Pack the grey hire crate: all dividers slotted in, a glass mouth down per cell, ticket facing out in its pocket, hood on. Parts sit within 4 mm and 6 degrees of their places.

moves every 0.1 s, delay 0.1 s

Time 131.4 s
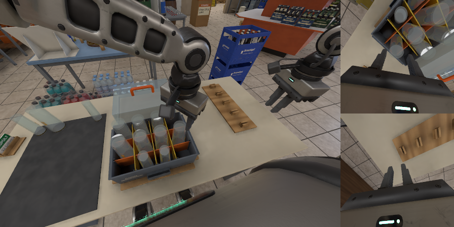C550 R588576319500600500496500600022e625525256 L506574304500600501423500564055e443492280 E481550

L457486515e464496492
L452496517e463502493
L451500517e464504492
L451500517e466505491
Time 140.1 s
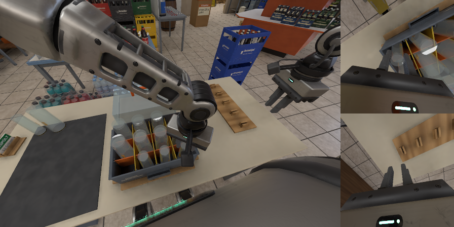C550 R588576319500600501496499600022e625525256 L511594289500600500409500541033e452498283 E481550

hold
hold
L500494500
L500485500e489501501
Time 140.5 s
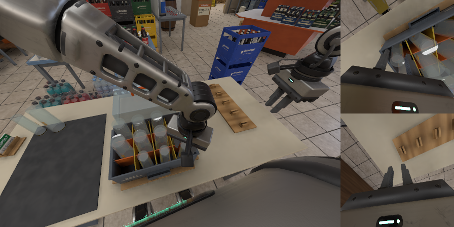C550 R588576319500600500496500600022e625525256 L511594289500600500409500541043e452498283 E481550

L498472500e482498500
L494460501e480487494
L484459504e474481490
L468471508e464486490
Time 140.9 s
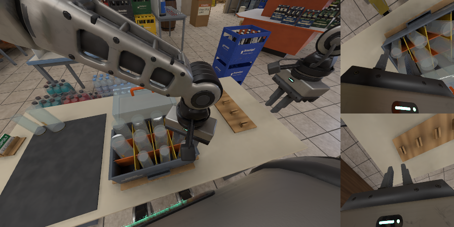C550 R588576319500600500496500600022e625525256 L510582289500600500409500541043e445495282 E481550

L456484511499500500526e456493490
L451494512e454498489
L449499512e455501488
L449501512e457503486
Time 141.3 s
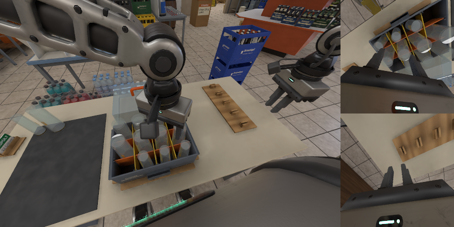C550 R588576319500600500496500600022e625525256 L495573293500600500409500541069e427492277 E481550

L449501512e459505483
L449500512e461506481
L449500512e464507480
L450500512e467508479
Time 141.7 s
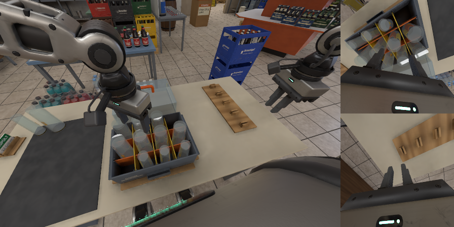C550 R588576319500600500496500600022e625525256 L470574299501600500409501542069e408494269 E481550

L450500513e470509478
L449500513e472509478
L449500512e476509479
L449500512e479509480
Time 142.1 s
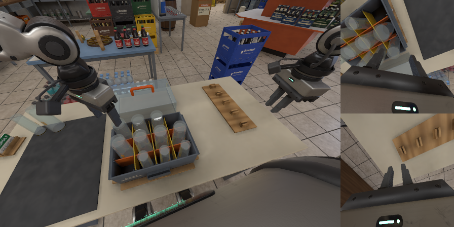C550 R588576319500600501496499600022e625525256 L447574304501600500409501542069e394498260 E481550

L450500513
L450500513
L449500512
L449500512
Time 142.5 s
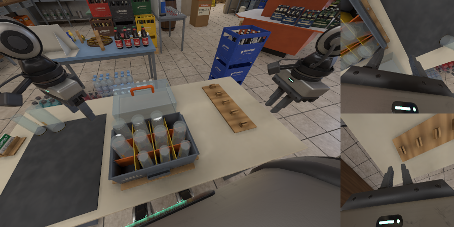C550 R588576319500600501496499600022e625525256 L425574310500600500409500541069e386503251 E481550

L450500512e493506491
L450500513e496504495
L449500513
L449500512
